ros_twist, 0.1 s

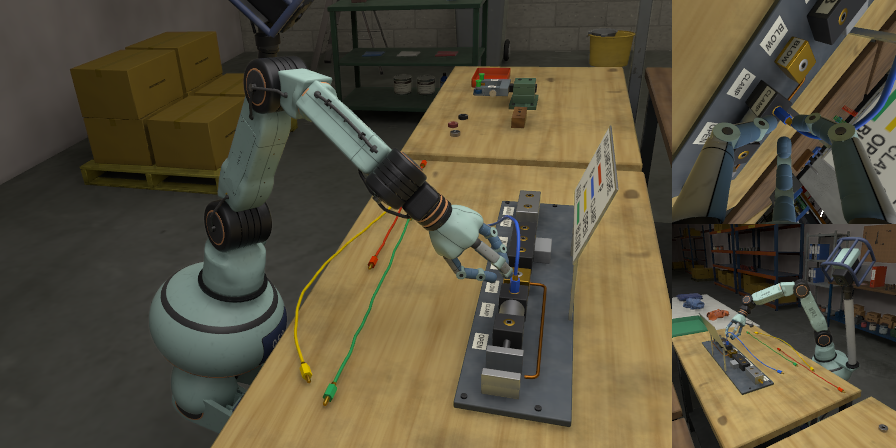R 572 -191 106, 64 23 -74, 73 14 67, 22, tips 0 -18 147, 17 10 146, -17 10 147. Base. Camera 639 -1170 706, -30 84 -46, 95 30 -8

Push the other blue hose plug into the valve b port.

twist: {linear: {x: -0.174, y: 0.046, z: 0.149}, angular: {x: 0.21, y: 0.47, z: -0.35}}
gripper: {position: 0.021}
thumb: {thumb_x: 0.000, thumb_y: 0.000, thumb_z: 0.000}
index: {index_x: 0.000, index_y: 0.000, index_z: 0.000}
middle: {middle_x: 0.000, middle_y: 0.000, middle_z: 0.000}
cmd_vel: {linear: {x: 0.000, y: 0.000}, angular: {z: 0.00}}
